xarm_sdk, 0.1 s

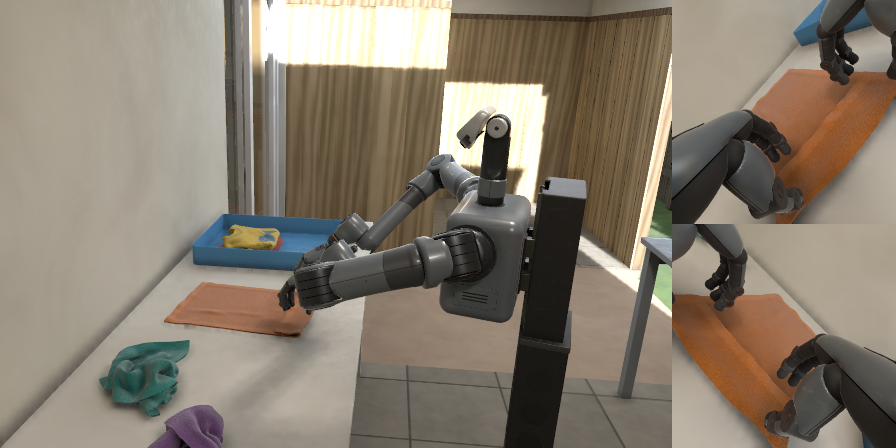R 584 -176 869, 11 2 -99, 89 45 11, 43, tips 17 18 124, 26 78 125, 6 79 125, -15 77 121. L 548 -8 868, 10 2 -99, -99 7 -10, 44, tips 17 -18 124, 26 -77 125, 6 -79 125, -15 -77 121. Base. Camera -96 1387 1605, 34 -89 -30, -93 -37 3
right.set_servo_cartesian([584.5, -175.6, 869.4, 173.8, 1.6, 116.6])
right.set_gripper_position(385)
right.move_thumb(16.6, 18.1, 123.8)
right.move_index(26.3, 77.7, 124.9)
right.move_middle(5.6, 78.5, 124.7)
right.move_ring(-15.3, 77.3, 121.3)
left.set_servo_cartesian([547.9, -8.2, 868.3, -174.2, 1.8, -94.0])
left.set_gripper_position(388)
left.move_thumb(16.7, -17.7, 123.6)
left.move_index(26.3, -77.4, 124.7)
left.move_middle(5.6, -78.6, 124.5)
left.move_ring(-15.3, -77.1, 121.3)
base.move(0.0, 0.0, 0.0)

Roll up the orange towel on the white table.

right.set_servo_cartesian([579.1, -177.6, 856.3, 171.8, 2.1, 116.6])
right.set_gripper_position(298)
right.move_thumb(17.6, 26.1, 121.8)
right.move_index(26.3, 72.7, 123.9)
right.move_middle(5.6, 75.5, 123.7)
right.move_ring(-15.3, 72.3, 121.3)
left.set_servo_cartesian([542.4, -10.2, 855.2, -172.8, 2.4, -93.9])
left.set_gripper_position(302)
left.move_thumb(17.7, -25.7, 122.6)
left.move_index(26.3, -72.4, 124.7)
left.move_middle(5.6, -75.6, 124.5)
left.move_ring(-15.3, -72.1, 121.3)
